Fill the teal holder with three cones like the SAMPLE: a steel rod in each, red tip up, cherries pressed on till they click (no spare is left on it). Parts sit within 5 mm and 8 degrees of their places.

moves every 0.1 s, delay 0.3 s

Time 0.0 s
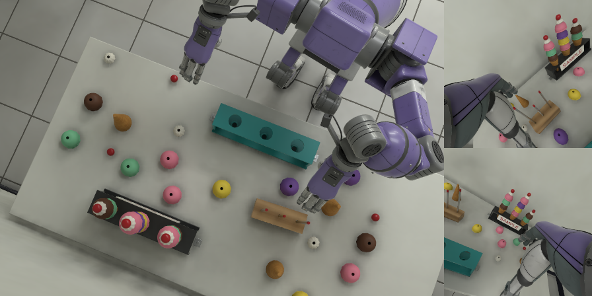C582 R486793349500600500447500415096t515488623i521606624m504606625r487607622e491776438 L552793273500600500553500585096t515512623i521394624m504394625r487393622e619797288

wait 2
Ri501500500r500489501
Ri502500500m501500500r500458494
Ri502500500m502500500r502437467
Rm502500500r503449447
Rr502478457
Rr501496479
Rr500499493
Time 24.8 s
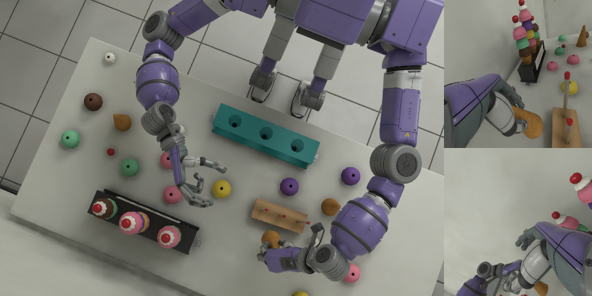C582 R492796271593500463463500407070t515505625i524589625m506589625r490540567e455826380 L530840232491596526595500531023t515475624i524439625m506435625r490459557e602795284

L486481502514489508500r499499499
L488482503514490508500
L489482504513490508500
L489481507513489509500
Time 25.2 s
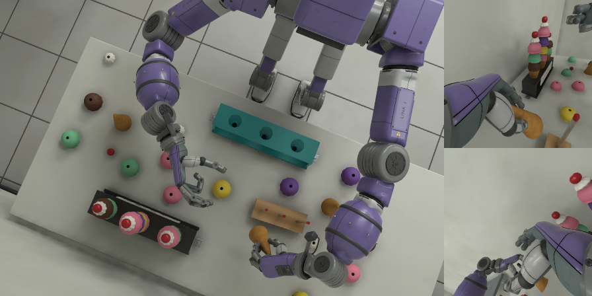C582 R492796271593500463463500407070t515505625i524589625m506589625r490540567e455826380 L523832233477587543589501546023t515475624i524439625m506435625r490458557e594792285

L491481508513489510500
L493481511513489511500t500490498i499504499m500506498
L494481512512489511500t500491498e530512501
L496481514512490511500
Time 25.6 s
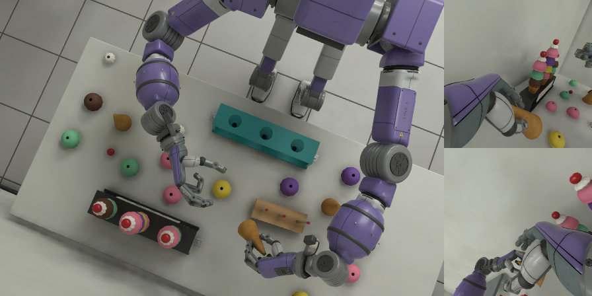C582 R492796271593500463463500407070t515505625i524589625m506589625r490540567e455826380 L518823235460574554580500559023t515475624i524440625m506435625r489457556e596793285

L497482516512490512500t500489498
L499483517511489513500t500487497i500505498m500507497
L500482518511489513500m500508497
L501483518510490513500t501487497i499505498
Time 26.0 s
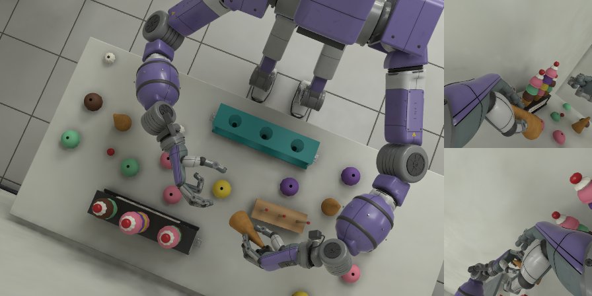C582 R492796271593500463463500407070t515505625i524589625m506589625r490540567e455826380 L515815241442557558571500571022t515475624i523440625m506435625r489457556e607798285

L500484519510490514500i499504499
L501485520509490514500
L502485521509489514500
L503485521508489514500e526501510
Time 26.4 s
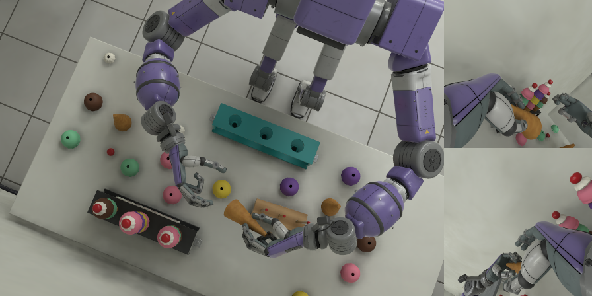C582 R492796271593500463463500407070t515505625i524589625m506589625r490540567e455826380 L514807248424536554558501581022t514474624i524441625m506435625r489457556e620804288

L503486521507490514500e523495507
L502488518506492512500e519487503
L501490515505494510500e515472497
L501493509503496507500
